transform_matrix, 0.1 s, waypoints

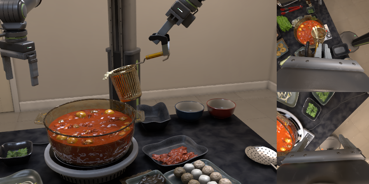R 602 113 227, 0 0 -100, 0 -100 0, 110. L 427 502 361, 26 -57 -78, -93 -36 -5, 8. Camera 1238 960 546, -79 -51 -35, -54 84 -1
right matrix: 1.000 -0.001 -0.003 0.602 -0.001 -1.000 -0.003 0.113 -0.003 0.003 -1.000 0.227; gripper: 0.110
left matrix: 0.249 -0.933 0.260 0.427 -0.742 -0.356 -0.568 0.502 0.623 -0.051 -0.781 0.361; gripper: 0.008

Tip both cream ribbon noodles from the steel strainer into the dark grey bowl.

right matrix: 1.000 -0.001 -0.001 0.602 -0.001 -1.000 -0.001 0.113 -0.001 0.001 -1.000 0.227
left matrix: 0.144 -0.973 0.178 0.419 -0.815 -0.219 -0.537 0.503 0.562 -0.068 -0.825 0.367; gripper: 0.000
